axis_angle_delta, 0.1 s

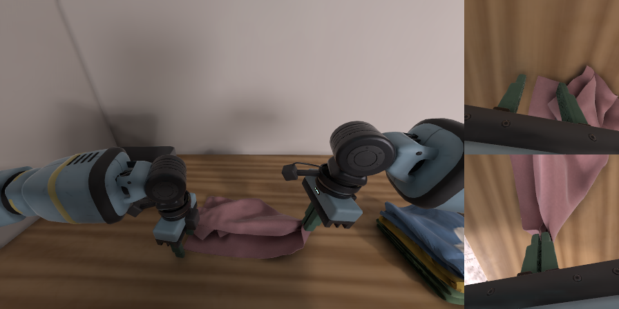R 481 -179 860, 6 11 -99, 100 0 6, 3. L 484 122 786, 0 0 -100, 99 -16 1, 48. Base. Head 0 30. Camera 249 0 1181, 87 0 -50, 0 -100 0

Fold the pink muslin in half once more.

right position: 0.0 0.0 0.0; gripper: 0.2
left position: 0.0 0.0 -0.8; rotation: 0.30 -0.07 -0.95 1.0
base: 0.0 0.0 0.0
